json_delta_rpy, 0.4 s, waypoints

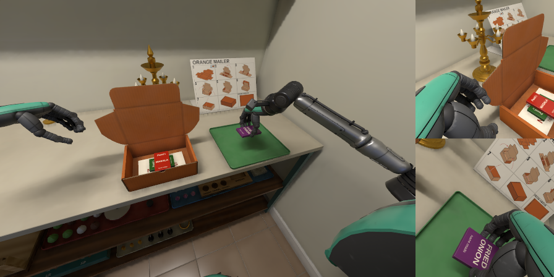R 537 -358 930, 0 -1 -100, 100 2 0, 50, tips 15 14 124, 21 79 125, 4 79 125, -13 78 121, -27 76 109. L 565 210 1013, -13 -55 -82, -87 46 -17, 31, tips 15 -24 124, 21 -70 125, 4 -70 125, -12 -71 122, -28 -73 109. Base. Head -19 33. Camera 147 -30 1287, 70 -28 -66, -33 -94 5

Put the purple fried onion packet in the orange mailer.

{"right": {"position": {"x": -11.3, "y": 67.9, "z": 2.5}, "rotation": {"roll": 0.7, "pitch": 0.2, "yaw": -0.2}, "grip": 0.36, "thumb": {"thumb_x": -0.4, "thumb_y": 18.0, "thumb_z": -3.0}, "index": {"index_x": -0.2, "index_y": -10.6, "index_z": -1.2}, "middle": {"middle_x": 0.2, "middle_y": -5.5, "middle_z": -0.9}, "ring": {"ring_x": 0.1, "ring_y": -3.0, "ring_z": -0.4}, "little": {"little_x": 0.0, "little_y": -0.2, "little_z": 0.0}}, "left": {"position": {"x": 22.7, "y": 11.8, "z": 27.6}, "rotation": {"roll": -13.5, "pitch": 9.8, "yaw": 11.6}, "grip": 0.32, "thumb": {"thumb_x": -0.1, "thumb_y": 0.5, "thumb_z": 0.0}, "index": {"index_x": 0.0, "index_y": -0.1, "index_z": 0.0}, "middle": {"middle_x": 0.0, "middle_y": -0.1, "middle_z": 0.0}, "ring": {"ring_x": 0.0, "ring_y": 0.2, "ring_z": 0.0}, "little": {"little_x": -0.3, "little_y": -0.5, "little_z": -0.2}}, "base": {"forward": 0.0, "left": -0.2, "turn_left": 0.0}}
